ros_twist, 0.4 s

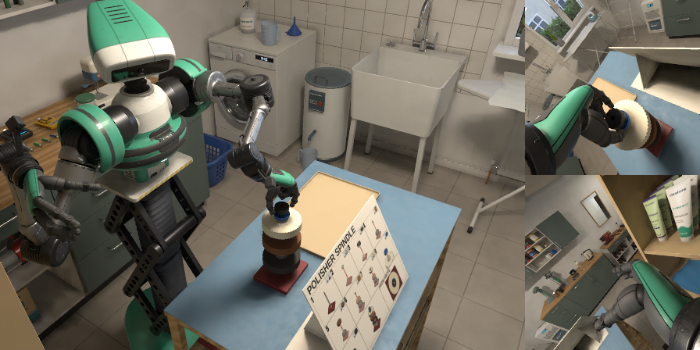R 342 -460 518, 81 49 -32, 51 -86 -3, 96, tips 15 -12 123, 21 106 124, 4 106 125, -13 107 122, -28 104 102. L 521 0 272, 0 0 -100, -48 -88 0, 31, tips 15 -15 124, 15 -79 126, 6 -43 74, -10 -40 66, -21 -39 60. Base. Camera 1018 -836 1076, -45 68 -58, 84 55 -2

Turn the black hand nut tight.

right_twist: {linear: {x: 0.000, y: 0.000, z: 0.000}, angular: {x: 0.00, y: 0.00, z: 0.00}}
right_gripper: {position: 0.096}
right_thumb: {thumb_x: 0.000, thumb_y: 0.000, thumb_z: 0.000}
right_index: {index_x: 0.000, index_y: 0.000, index_z: 0.000}
right_middle: {middle_x: 0.000, middle_y: 0.000, middle_z: 0.000}
right_ring: {ring_x: 0.000, ring_y: 0.000, ring_z: 0.000}
right_little: {little_x: 0.000, little_y: 0.000, little_z: 0.000}
left_twist: {linear: {x: -0.001, y: 0.001, z: 0.001}, angular: {x: 0.01, y: 0.00, z: -0.13}}
left_gripper: {position: 0.020}
left_thumb: {thumb_x: 0.001, thumb_y: -0.018, thumb_z: 0.000}
left_index: {index_x: 0.000, index_y: 0.024, index_z: 0.000}
left_middle: {middle_x: 0.000, middle_y: 0.000, middle_z: 0.000}
left_ring: {ring_x: 0.000, ring_y: 0.000, ring_z: 0.000}
left_little: {little_x: 0.000, little_y: 0.000, little_z: 0.000}
cmd_vel: {linear: {x: 0.000, y: 0.000}, angular: {z: 0.000}}
